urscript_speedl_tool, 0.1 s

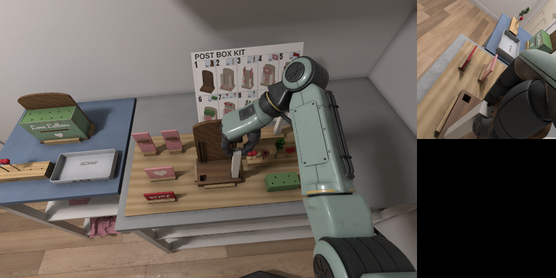R 58 513 316, -1 100 -3, -100 -1 -3, 6, tips 20 39 148, 21 74 149, 8 54 76, -14 52 67. Base. Camera 1506, -4 82 58, 100 5 0

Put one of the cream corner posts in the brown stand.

speedl(in_tool([-0.004, -0.004, 0.012, 0.00, 0.00, -0.09]), a=5)
rq_move(255)
set_thumb([0.000, 0.000, 0.000])
set_index([0.000, 0.000, 0.000])
set_middle([0.000, 0.000, 0.000])
set_ring([0.000, 0.000, 0.000])
set_base([0.000, 0.000, 0.00])
